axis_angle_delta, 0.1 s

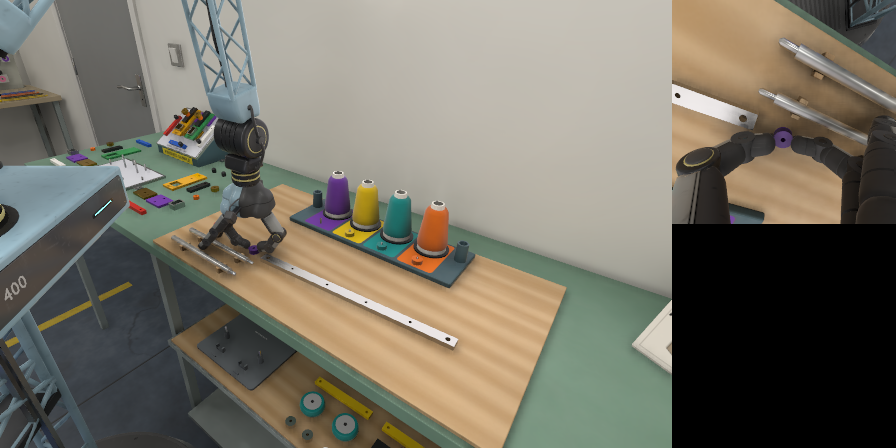R 365 361 20, -1 4 -100, -96 29 2, 18, tips 0 -23 158, 30 116 164, 0 18 160, -30 111 167. Base. Camera 531 -416 526, 3 87 -49, 100 -3 2

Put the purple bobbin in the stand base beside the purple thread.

position: 0.7 0.5 1.1; gripper: 1.3; thumb: 0.0 0.1 -0.1; index: 0.0 0.0 0.0; middle: 0.0 -0.2 -0.1; ring: 0.0 -0.1 0.0
base: 0.0 0.0 0.0
